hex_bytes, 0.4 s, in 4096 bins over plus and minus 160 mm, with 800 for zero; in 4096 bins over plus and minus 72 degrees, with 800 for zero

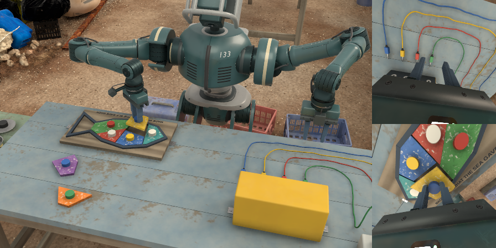R -192 902 1267, 1 100 -1, -60 1 80, 28. L 411 814 1029, 0 100 0, 96 0 -27, 44. Base. Camera 980, 0 59 80, 100 1 0

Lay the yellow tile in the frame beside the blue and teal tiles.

80680C832800800800FFF8008008008008008009A6800800800
